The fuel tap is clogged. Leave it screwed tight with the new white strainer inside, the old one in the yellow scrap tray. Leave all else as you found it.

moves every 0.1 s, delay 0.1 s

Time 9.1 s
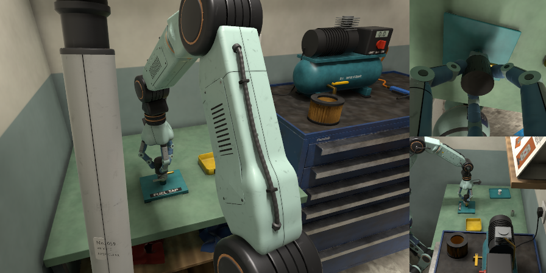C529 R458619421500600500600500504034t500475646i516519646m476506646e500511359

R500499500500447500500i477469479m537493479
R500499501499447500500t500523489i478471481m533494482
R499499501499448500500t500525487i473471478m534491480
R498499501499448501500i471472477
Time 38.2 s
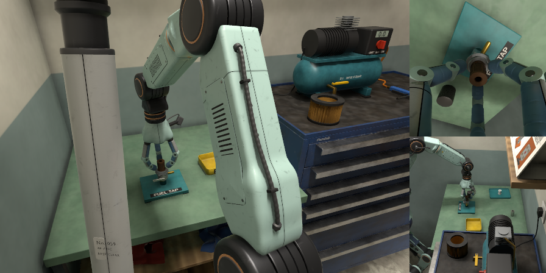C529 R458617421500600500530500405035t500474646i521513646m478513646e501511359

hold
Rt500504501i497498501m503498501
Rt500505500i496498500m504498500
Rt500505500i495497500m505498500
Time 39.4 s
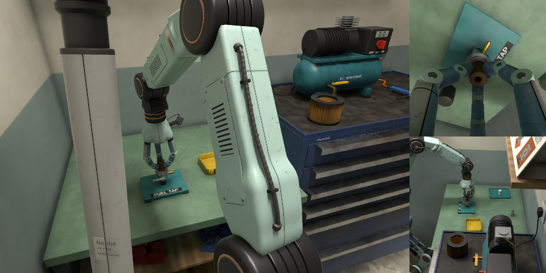C529 R458617421500600500530500405017t500484647i514508647m485508647e501511359

R500491499m516491491
R501483500t500512494
R503476502i485491491
R508473505500502500500
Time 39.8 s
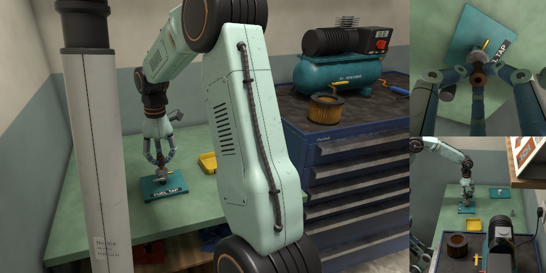C529 R458612421500600500530500405016t500485646i513508646m486509646e502510357

R521478513500506500500
R534487522500509499500
R541495526500511499500
R542501526499512500500
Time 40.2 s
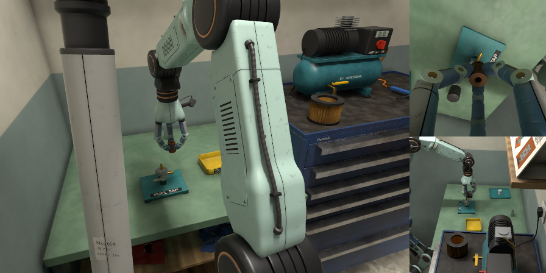C529 R469604428500600500520500402015t500485646i514507646m486509646e505508356

R541504526500512500500
R541508527500512499500i484492491m515489491
R539514525500512499500
R537519524501512499500
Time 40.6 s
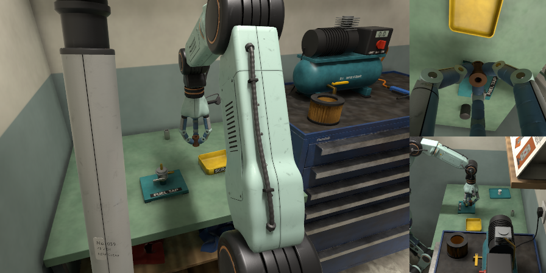C529 R487606440500600499501499400015t500485646i513508646m486508646e509511362

R534525522501512499500
R530531519501511500500
R521529513501508500500
R513523508
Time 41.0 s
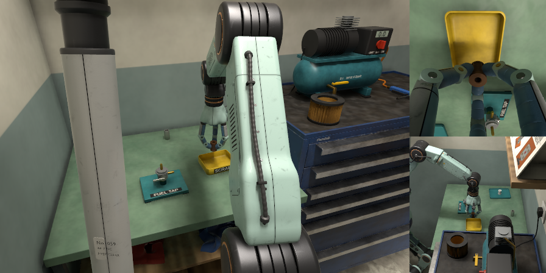C529 R501618449500600500484500401015t500485646i513508646m486508646e513517371

R506513504500501499500
R502504501
hold
R500500499501500500500
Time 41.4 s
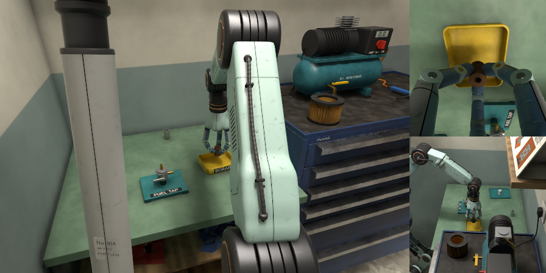C529 R504623451500600500482500402015t500485646i513508646m486508646e514521374

hold
hold
R500508501
R500517501
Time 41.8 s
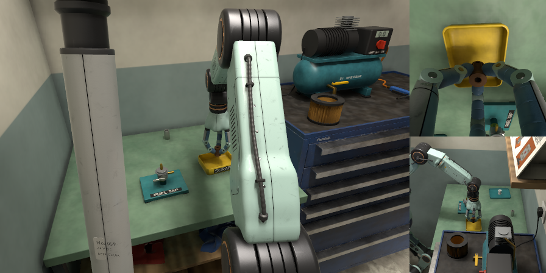C529 R504623451500600501482501402015t500485646i513508646m486508646e514520374

R500520501
R500518501
R500515499
R500510500
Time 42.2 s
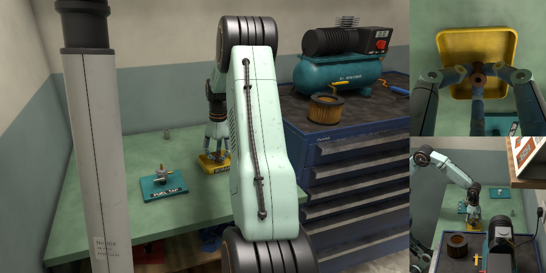C529 R504632451500600500482500402015t500485646i513508646m486508646e513523377

hold
R500501500
hold
hold
R500500500500501500500t500509496i489494494m512492493
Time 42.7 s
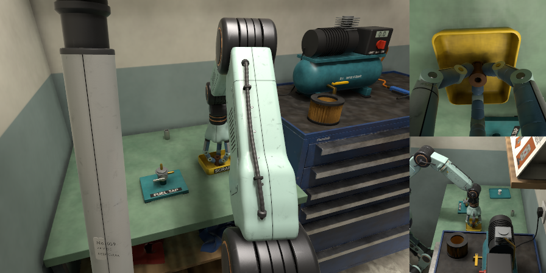C529 R504634451500600500482500402015t500485646i513508646m486508646e513524378

Rt500503499i496498498m504497498
R500500500500501500500t500499500i501501500m499500500
R500498500t500497500i503502500m497502500
R500488500500501500500t500495500i504502500m496502500
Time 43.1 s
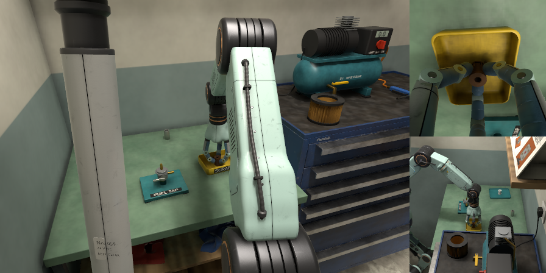C529 R504634451500600500481500402019t500483646i514509646m484509647e513524378

R500475500t500487500i511506500m490506500
R498461500500499501500t500490500m492505500
R495454500501497501500i507504500
R484454501502495501500m498501500
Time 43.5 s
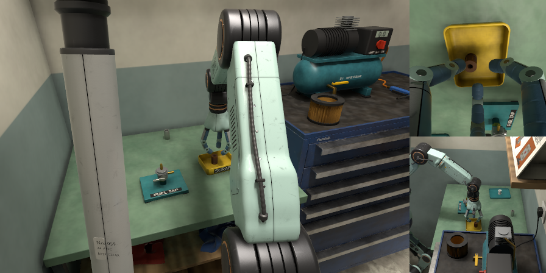C529 R504623451500600501481501402038t500473646i522513646m477513647e514520374

R472460503502493502500
R460472504503492503500
R452485504504492503500
R449494504504492503500
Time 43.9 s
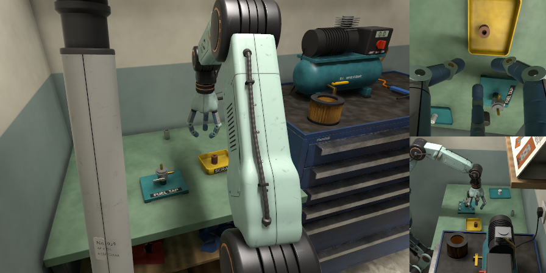C529 R492606452497600505490504401042t500471646i525515646m475514646e511516368

R448499505504491503500
R448501505505491503500
R448500505505492503500
R447500505505492503500
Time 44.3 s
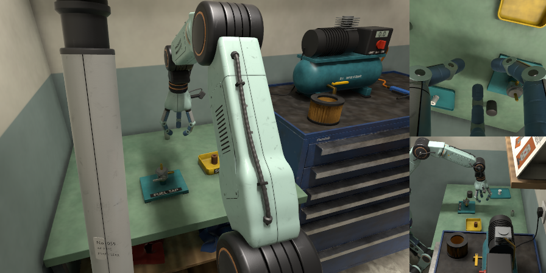C529 R466604454491599511504512401042t500471646i525515646m475514646e504517369

R447501505505491502500
R448501504505491502500
R448500504505492503500
R448500505505492503500
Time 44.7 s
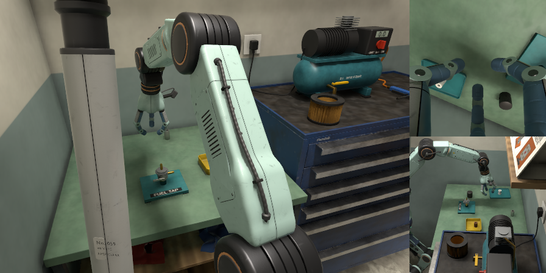C529 R443605456487598517517519403042t500471646i525515646m475514646e495522372

R448501505506492502500
R448501505506492502500
R447501505506492502500
R448505504506492502500
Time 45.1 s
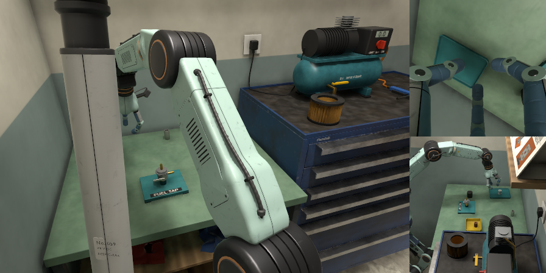C529 R419604458482596523528527408042t500471646i525515646m475514646e484529375

R451512504506492501500
R458524504505492501500
R467535503504494501500
R481536502503496501500
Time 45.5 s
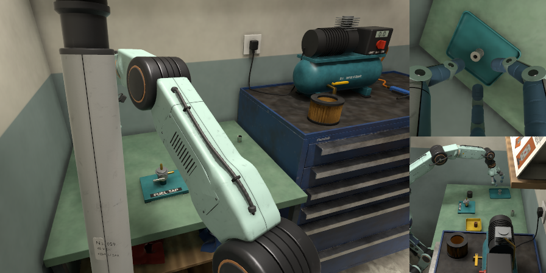C529 R399612459478594527538534414042t500471646i525515646m475514646e472540378

R493529501502498501500
R499516501
hold
R500501500
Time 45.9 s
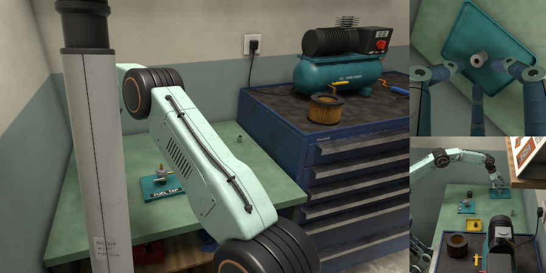C529 R395622459477593529540536416042t500471646i525515646m475514646e468546379

hold
R500502501
R498512504t500504499i495497498m505497498
R495522508t500502500i498499500m502499500
R495524508t500504499i495497498m506497498
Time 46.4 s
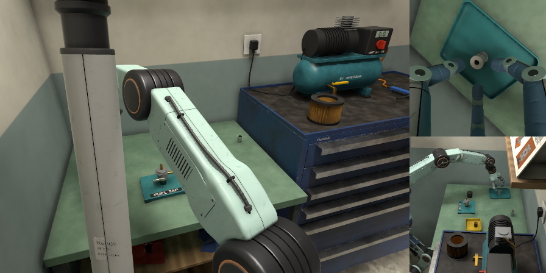C529 R395625460477593529540536416040t500472646i524514646m476514646e467548380

R497521505t500499501i502501501m499501501
R498512502i501500501
hold
hold
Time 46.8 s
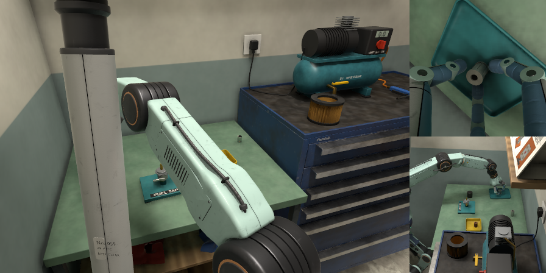C529 R393633462477593528540536416035t500474646i522513646m478513646e465555382

hold
Rt500505500i496498500m504498500
hold
Rt500506500i496498500m504497500
Rt500506500i496498500m504497500
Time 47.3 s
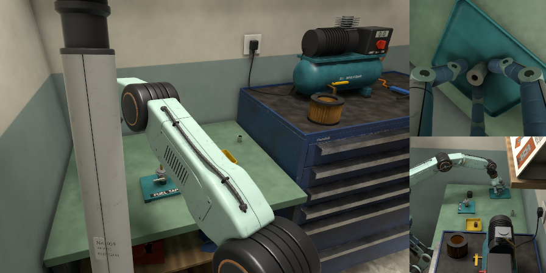C529 R393633462477593529540536416034t500475647i522512647m478513647e465555382

Rt500505500i496498500m504497500
Rt500506500i496498500m504498500
Rt500506500i496497500m504498500
Rt500506500i496497500m504498500
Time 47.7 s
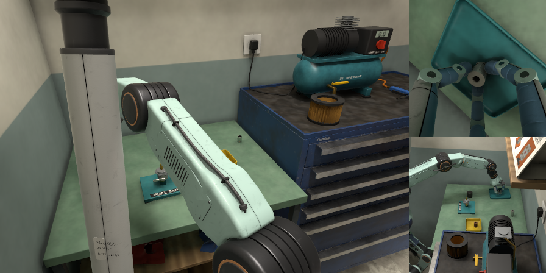C529 R393633462477593529540536416021t500483647i517510647m483509647e465555382

R500493500t500503498i496498498m504498498
R500481500t500507495i490495494m510494494
R501468499t500511493i484491490m516491490
R502457499499501500500t500512494i483491490m516491490
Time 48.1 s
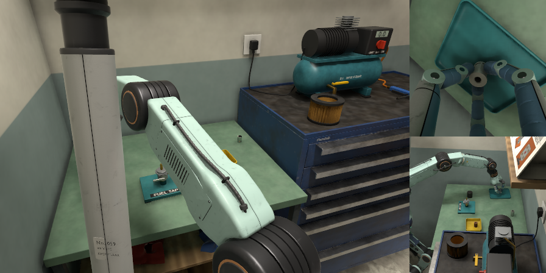C529 R393629462476593529540536416017t500486646i515509647m485509647e465553382

R507452496498502499500t500511495i484492491m516491491
R516455490497502498500
R526463483497503498500
R534475477497503498500
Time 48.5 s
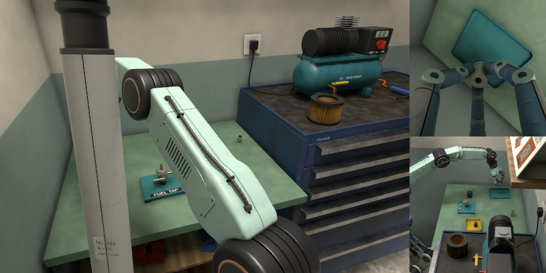C529 R397610460478594527539534414015t500487646i515508646m486508646e469545379

R539486474497503498500
R542495472497503498500
R543499471496502497500
R543500471496502497500
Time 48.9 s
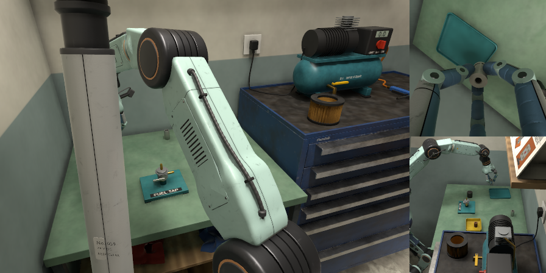C529 R411603451481595525535530412015t500487646i515508646m486508646e482525370

R543500471497503498500
R543500471497503498500
R543500472496503497500t500510495i483493491m516492492
R542501472496503497500
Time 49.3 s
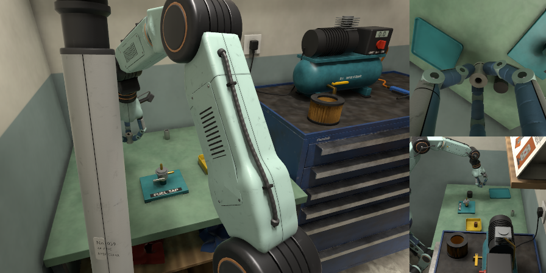C529 R433603437485596522532525409015t500487646i515508646m486508646e495513360

R542503472497503497500
R542507472497503498500
R534513477497502498500
R522519485
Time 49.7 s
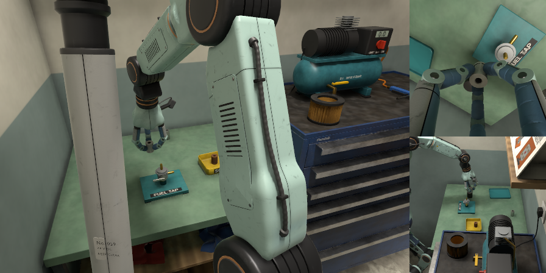C529 R449603426489598519529521407015t500487646i515508646m486508646e505506350

R511517493
R504508498
hold
hold
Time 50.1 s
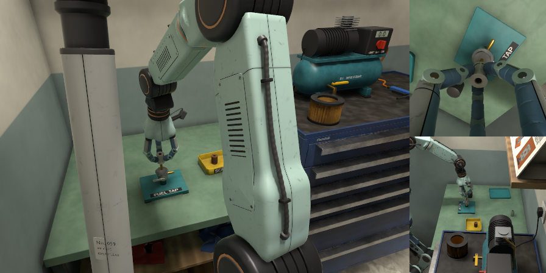C529 R458610420490598517529519406015t500487646i515509646m486508646e507505348

hold
hold
R498500502495500499500
R497501504491500497500
R498507503493500498500i483493491m517492490
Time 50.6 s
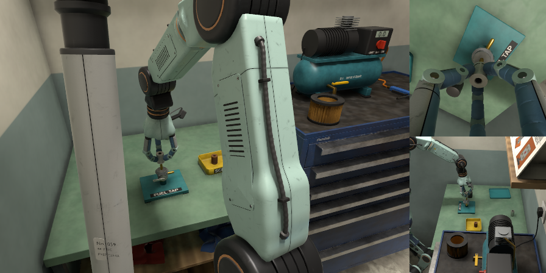C529 R458610420491599514529516406015t500487646i515509646m486508646e507505350

R500511501
R501511500
R500511500
R500512500
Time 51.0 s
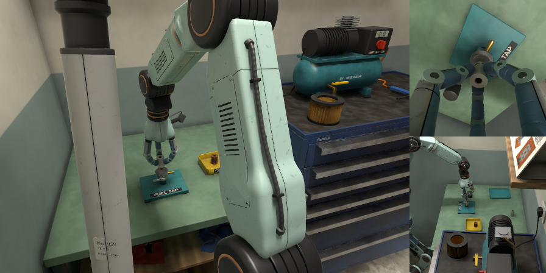C529 R458615421493599508529509405015t500487646i515509646m486508646e504508354

R500510500
R500505499
hold
R500501500
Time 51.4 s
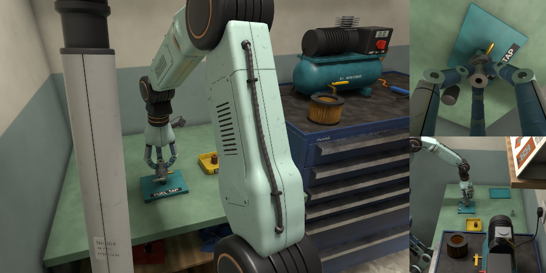C529 R458618421493599508529509405015t500487646i515509646m486508646e503509355

hold
Rt500507497i486495494m513494494
R500501500500501500500t500502499i495498498m504498498
Rt500499500i501500500m499500500
R500501500500501500500t500497500i503502500m498501500
R500499500500501500500t500495500i504503500m496502500
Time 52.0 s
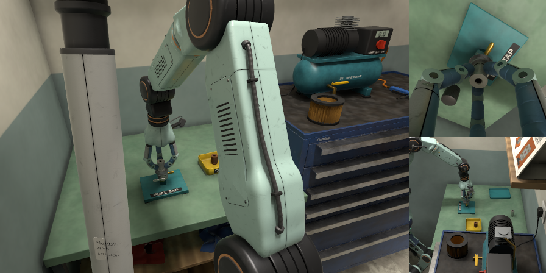C529 R458618421493599508528510405018t500486646i516509646m484509646e503509355

R500489500t500480500i515509500m485509500
R498477499t500479500i515509500m484510500
R485472495500498499500t500485500m488507500
R470473492499495498500i505503500
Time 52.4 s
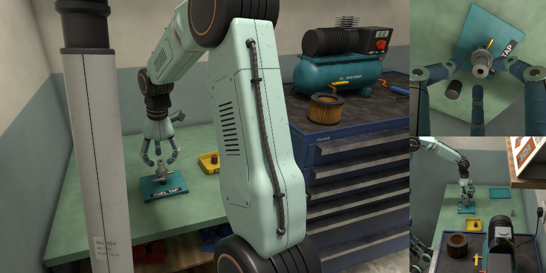C529 R457611421493599508528510404051t500466646i529517646m471517646e504507353

R458482491498492498500
R452494491497490497500
R449505491497490497500
R452514491497490498500
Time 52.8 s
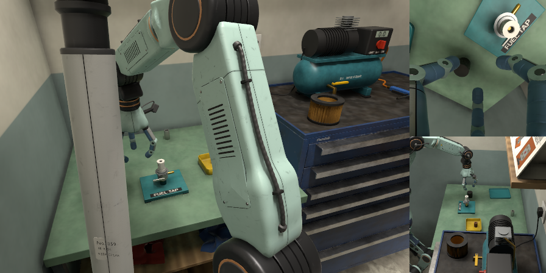C529 R438605416497600505540506409057t500464646i532518646m468518646e498509354

R461527493497489498500
R471537495498490498500
R484537497499493499500
R493529498499496500500
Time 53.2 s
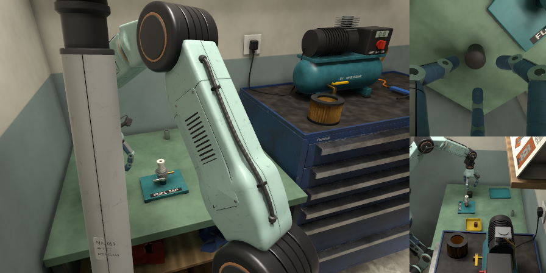C529 R422618413500600501553500415057t500464646i532518646m468518646e484518361

R499517499
hold
hold
hold
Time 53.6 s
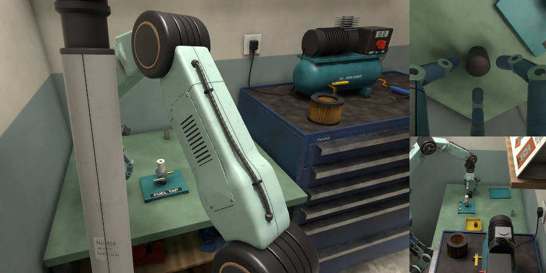C529 R421624412501600500555500417057t500464646i532518646m468518646e481521364

R500512500
R500524500t500504500i495497499m505497499
R500525500t500499500i500500501m501500500
R500520500t500505499i494496498m507496498
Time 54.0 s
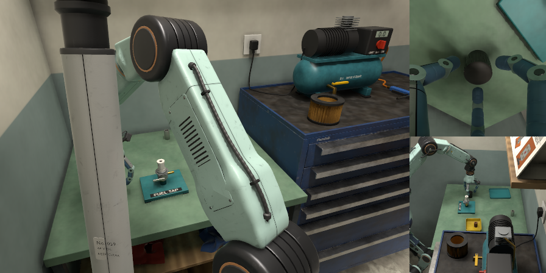C529 R421630412500600500555500417053t500465646i530517646m470517646e479523365

R500511500t500499501i501500501m499500501
hold
Rt500498501
Ri501501500m499501500
Rt500506500i495497500m505498500
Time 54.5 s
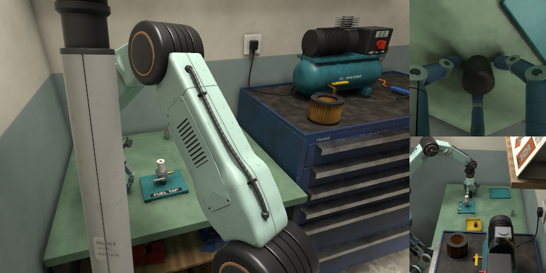C529 R421634412500600500555500417053t500465647i530517647m470517647e478525366

hold
Rt500506500
Rt500506500i495497500m504497500
Rt500506500i495497500m504497500
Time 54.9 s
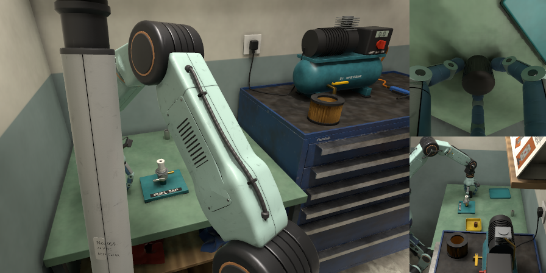C529 R421634412500600500555500417042t500471647i525514647m475515647e478525366

Rt500506500i495497500m504497500
Rt500502499i498499499m501500499
Rt500511495i486492493m514492494
Rt500521489i474485484m526485485
Rt500528485i466480477m534480478
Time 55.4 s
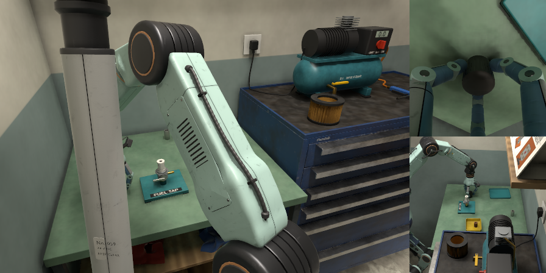C529 R421634412500600500555500417036t500475647i522513647m477513646e478525366

R500498500m533481478
R500489500
R500477500t500526486
R500465500500501500500i468481478
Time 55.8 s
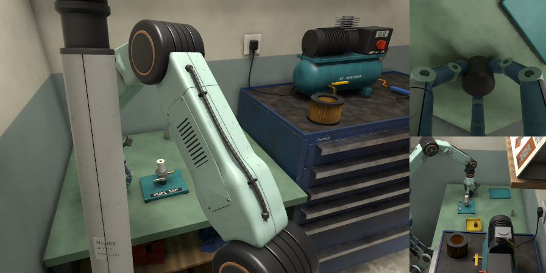C529 R421634412500600500555500417033t500477646i521512646m478513646e479524366

R501457500500503500500
R505453501500504500500
R512455503500505500500
R525465505499506500500
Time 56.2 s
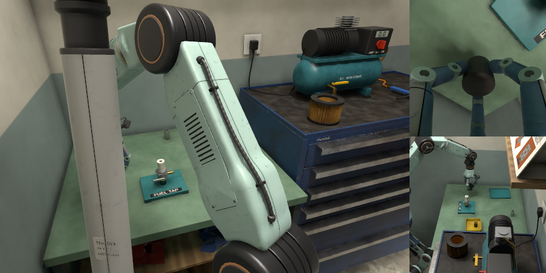C529 R422615413500600501552501415033t500477646i521512646m478513646e484518361

R536476507499506500500
R543488509500505500500
R546496510500505500500
R547500510500505499500
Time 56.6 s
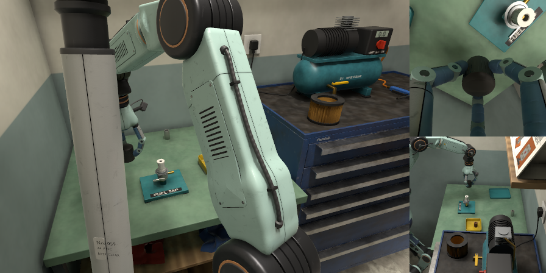C529 R437603416499600500545501411033t500477646i521512646m478513646e494511357

R545502510500505499500
R533507507
R521511504500502499500
R510508502
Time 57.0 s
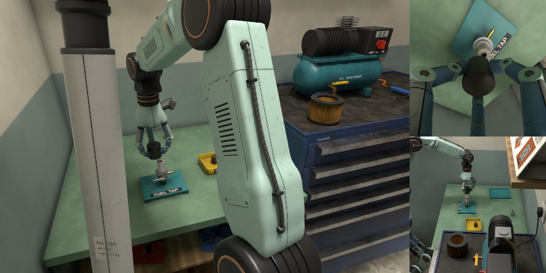C529 R455605420499600500539500408033t500477646i521513646m478513646e502508355

hold
hold
hold
R499507500
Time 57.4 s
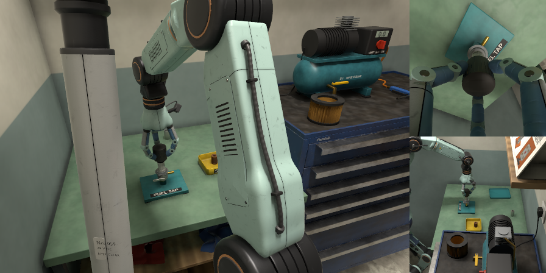C529 R458607421500600500538500407033t500477646i521513646m478513646e503509355

R499515500
R500518500
R500517500
R500514500
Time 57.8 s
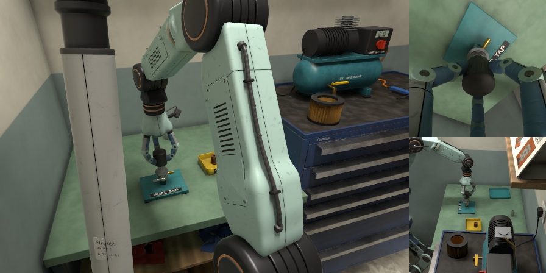C529 R458612421500600500538500407033t500477646i521513646m478513646e502510357

R500512500
R500509500
R500506500500502501500
R500503499500511501500
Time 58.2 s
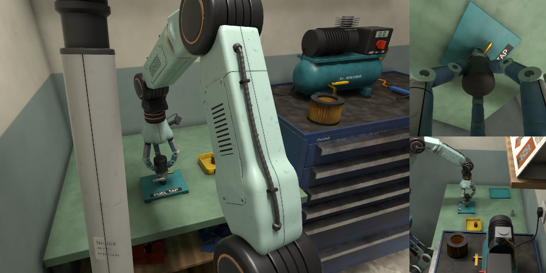C529 R458618421500600500538500407033t500477646i521512646m478513646e500511359

R500501499500523500500
R500501500500536499500
R500501500500547499500
R499501499500552500500
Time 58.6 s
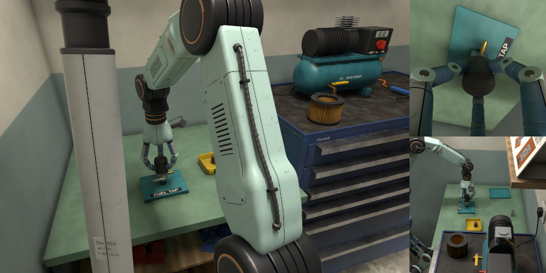C529 R458618421500600500505500400033t500477646i522512646m479513646e500511359

R499501499500553500500
R499501500500553500500
R499501500500554500500
R499501500500554500500
